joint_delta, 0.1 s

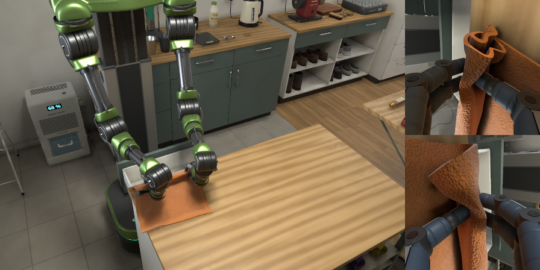R joints -13 23 72 4 -110 -166, 451 -101 837, -82 0 -57, -57 0 82, 6, tips 0 -10 144, 12 14 147, -12 13 147. L joints -14 25 69 4 -109 -165, 462 88 837, -82 0 -58, 58 -1 -82, 3, tips 0 8 143, 12 -12 147, -12 -12 147. Torso joints 617. Base. Camera 1425 -376 1901, -69 37 -62, 46 89 2

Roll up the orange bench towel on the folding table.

R502516476499509497494t500504499i500493497m500492497 L502517474499509497497t500497499i500506498m500506497 B500500500
